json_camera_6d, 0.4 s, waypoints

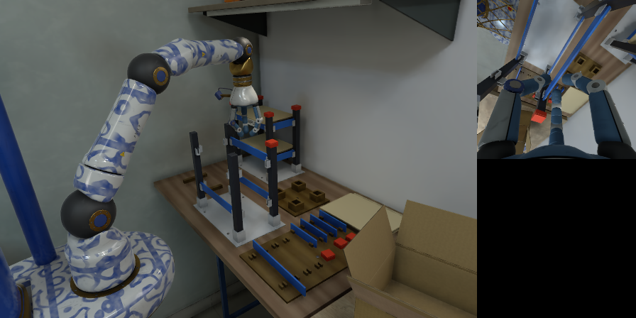R 25 -90 1089, 8 92 39, 84 -27 47, 22, tips 0 -19 146, 16 9 146, -16 10 146. Base. Camera 649, -7 -92 -40
{"arm": {"position": [0.025, -0.090, 1.089], "rotation": [-0.539, -0.286, 0.792, 0.839, -0.271, 0.472], "gripper": 0.022, "thumb": [0.000, -0.019, 0.146], "index": [0.016, 0.009, 0.146], "middle": [-0.016, 0.010, 0.146]}, "base": [0.000, 0.000, 0.000]}

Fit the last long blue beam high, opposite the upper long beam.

{"arm": {"position": [0.051, -0.034, 0.969], "rotation": [-0.538, -0.284, 0.793, 0.839, -0.267, 0.473], "gripper": 0.022, "thumb": [0.000, -0.019, 0.146], "index": [0.016, 0.010, 0.146], "middle": [-0.016, 0.009, 0.147]}, "base": [0.000, 0.000, 0.000]}
